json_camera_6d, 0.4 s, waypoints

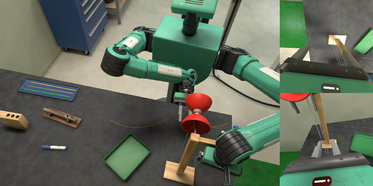R 202 121 912, -13 95 -30, -99 -10 10, 30. L 260 276 722, 2 61 79, -92 -29 25, 110. Camera 1015, -2 -61 -79
{"right": {"position": [0.202, 0.121, 0.912], "rotation": [-0.067, -0.310, -0.948, -0.989, -0.101, 0.103], "gripper": 0.030}, "left": {"position": [0.260, 0.276, 0.722], "rotation": [-0.383, 0.734, -0.561, -0.924, -0.293, 0.247], "gripper": 0.110}}

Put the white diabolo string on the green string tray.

{"right": {"position": [0.195, 0.179, 0.866], "rotation": [-0.068, -0.310, -0.948, -0.989, -0.101, 0.104], "gripper": 0.030}, "left": {"position": [0.260, 0.276, 0.722], "rotation": [-0.383, 0.733, -0.562, -0.923, -0.293, 0.248], "gripper": 0.110}}
